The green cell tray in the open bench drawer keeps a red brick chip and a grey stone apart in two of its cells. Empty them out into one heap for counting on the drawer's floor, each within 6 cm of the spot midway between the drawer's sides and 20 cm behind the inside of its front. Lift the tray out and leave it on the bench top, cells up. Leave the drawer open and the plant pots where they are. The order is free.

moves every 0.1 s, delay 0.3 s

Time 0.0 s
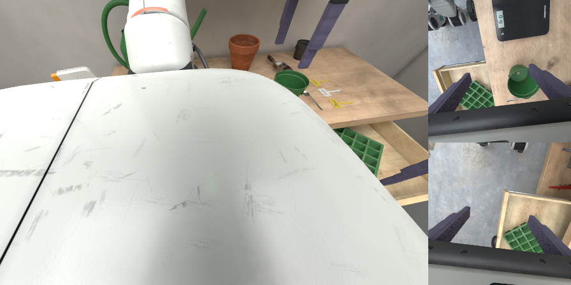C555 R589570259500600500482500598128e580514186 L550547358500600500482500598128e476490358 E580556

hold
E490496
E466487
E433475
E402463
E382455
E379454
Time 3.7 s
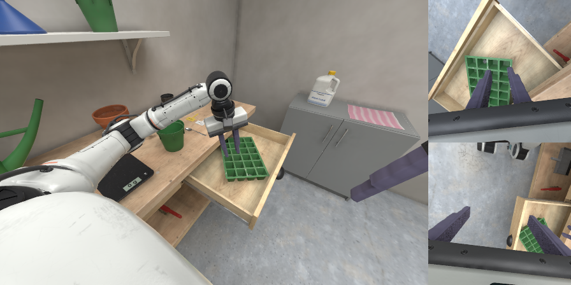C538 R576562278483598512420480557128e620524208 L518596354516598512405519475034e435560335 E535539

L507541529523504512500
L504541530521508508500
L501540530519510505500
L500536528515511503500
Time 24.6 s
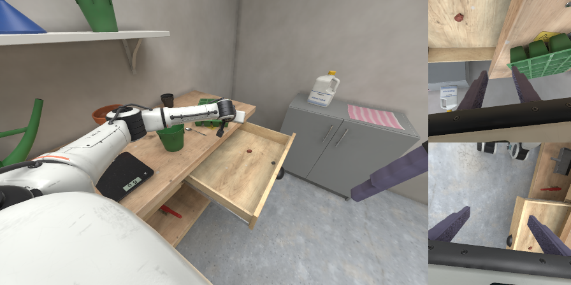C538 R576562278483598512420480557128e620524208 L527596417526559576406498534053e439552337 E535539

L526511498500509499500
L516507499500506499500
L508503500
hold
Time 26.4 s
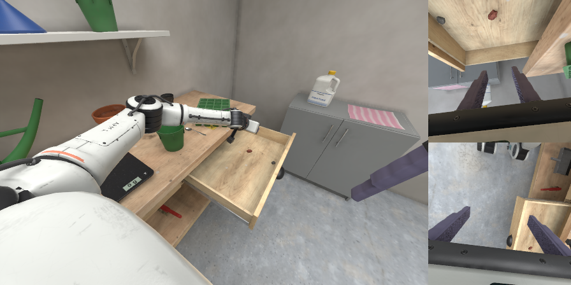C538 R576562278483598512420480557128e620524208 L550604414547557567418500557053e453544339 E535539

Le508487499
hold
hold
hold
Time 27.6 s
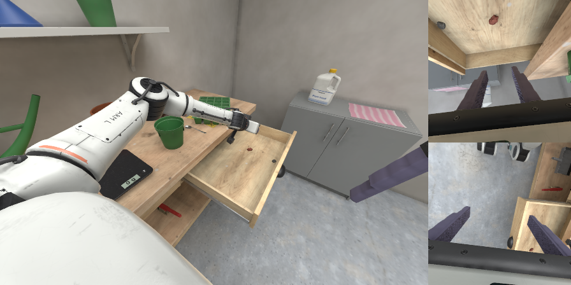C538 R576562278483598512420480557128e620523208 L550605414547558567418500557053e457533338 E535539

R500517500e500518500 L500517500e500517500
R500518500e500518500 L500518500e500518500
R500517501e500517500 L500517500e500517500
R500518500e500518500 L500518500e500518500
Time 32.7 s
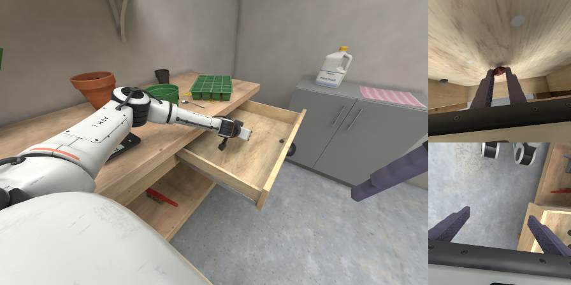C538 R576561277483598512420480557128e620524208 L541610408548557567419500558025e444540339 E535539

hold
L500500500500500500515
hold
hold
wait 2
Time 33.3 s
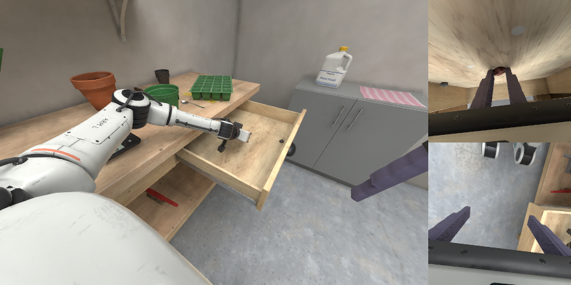C538 R576561278483598512420480557128e620524208 L540611408548557567419500558025e444541339 E535539

hold
L499497499
L496491497
L499485496500501502500
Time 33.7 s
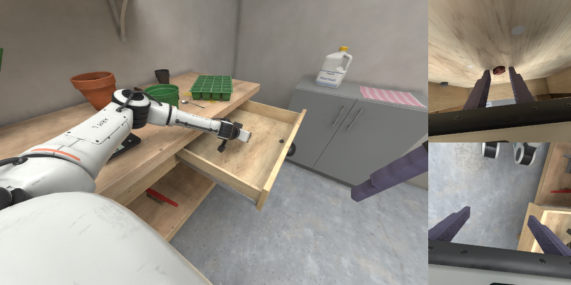C538 R576562278483598512420480557128e620524208 L540611408548557567419500558040e444541339 E535539

L507481495502505506500
L516484495505510512500
L525490497507516518500
L530494499509519521500
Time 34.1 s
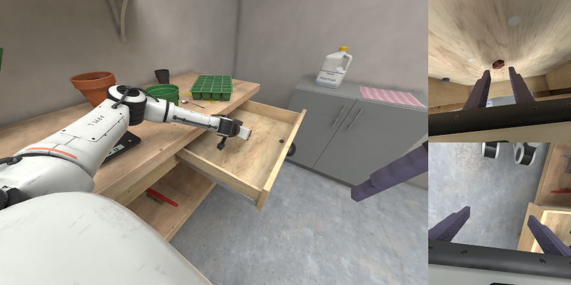C538 R576561277483598512420480557128e620524208 L540606406548558567420498559040e442539339 E535539

L531495499511520521500e535489496
L530495499512521520500e529499496
L530497498512522518500e527500495
L530498498513523517500e525501494
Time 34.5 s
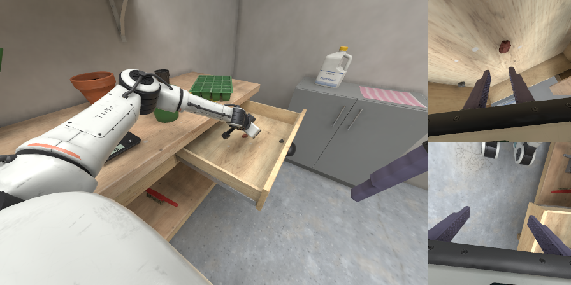C538 R576562278483598512420480557128e620524208 L551602405547563562441470575040e454530338 E535539

L529496499514524515500e521507496
L527498498515524514500e517509496
L527499498516524512500e517507495
L527500496517524511500
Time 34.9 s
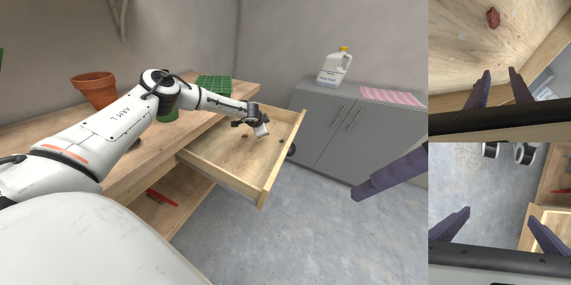C538 R576562277483598512420480557128e620524208 L565601404550565557480444580040e466529336 E535539

L525500496519524510500
L523501496518522509500e510515497
L521500496517520507500
L517500496515516505500
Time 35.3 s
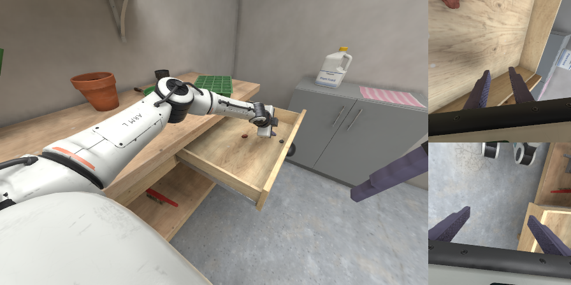C538 R576562278483598512420480557128e620524208 L577601403559561553520426564040e474533334 E535539

L512500497511511504500
L506500498506506502500
L503500499
L500500500500501500500
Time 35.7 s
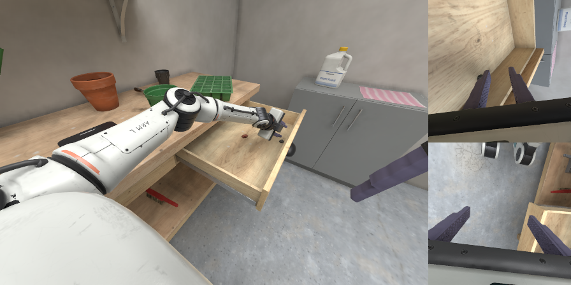C538 R576562278483598512420480557128e620524208 L585601401567556550542417536040e478538333 E535539

L500500500
hold
hold
L500500500500500500460
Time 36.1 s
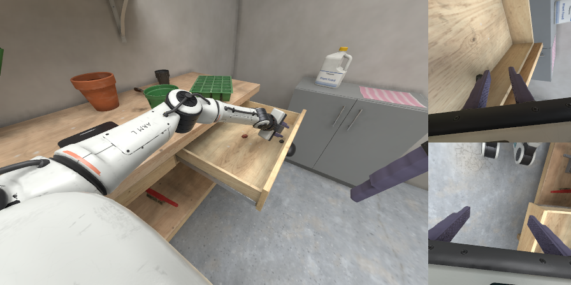C538 R576562278483598512420480557128e620524208 L586601401568555549545416532040e479539332 E535539

hold
hold
hold
hold
hold
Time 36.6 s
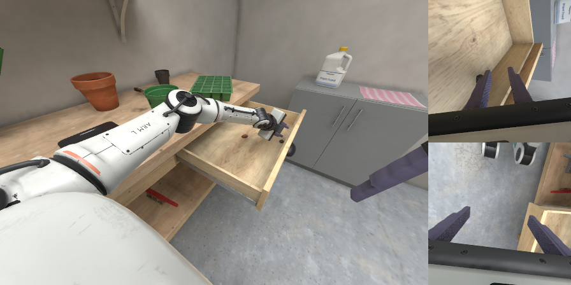C538 R576562278483598512420480557128e620524208 L586601401568555548545416532026e479539332 E535539

L503504501
L508511502
L510517502
L508517502
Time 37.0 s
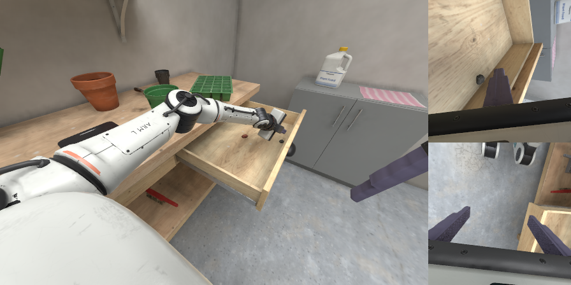C538 R576562278483598512420480557128e620524208 L586601401568555549545416532000e479539332 E535539

L505516502
L503514501
L500510497500500501500
L495504491499500502500
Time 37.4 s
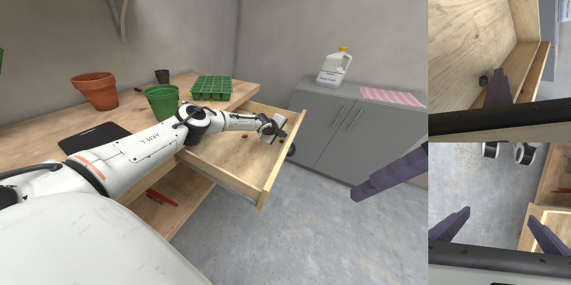C538 R576562278483598512420480557128e620524208 L590608402568555548545416532000e484547329 E535539

L490501488497500503500
L486503487497500504500
L484503487497501504500
L482503487497502504500
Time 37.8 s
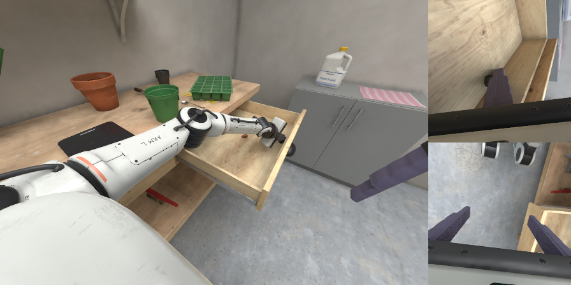C538 R576562278483598512420480557128e620524208 L589611399567557548546418533000e485549329 E535539

L481503488497502504500
L481504488497502504500
L482504488497503504500
L483499488498503503500
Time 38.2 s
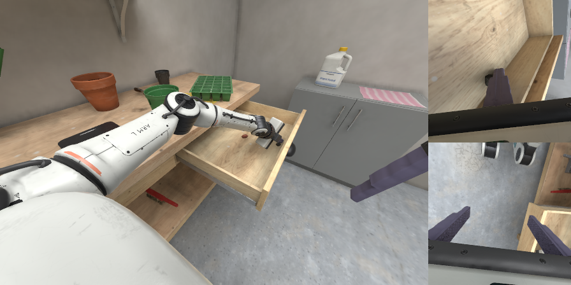C538 R576562278483598512420479557128e620524208 L582611394565562544551421535000e477541333 E535539

L485495490498502503500
L489491493498502503500
L495483496
L500475499
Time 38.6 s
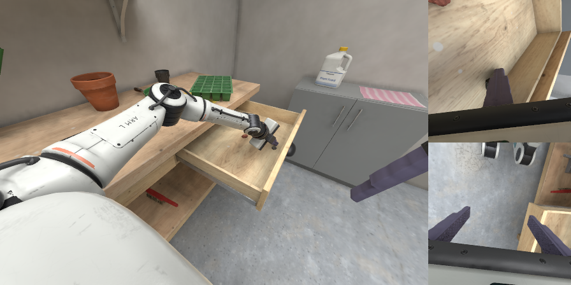C538 R576562278483598512420479557128e620524208 L574611389563566540556425536000e469537336 E535539

L502478501
L502489501
hold
hold
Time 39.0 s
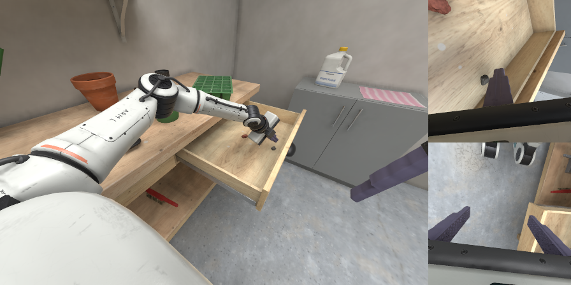C538 R576562278483598512420480557128e620524208 L572603388562568538558427536000e465532337 E535539

hold
L497500498498498499539
L493499496495495498500
L494500497489489496500
L496501497482483495500
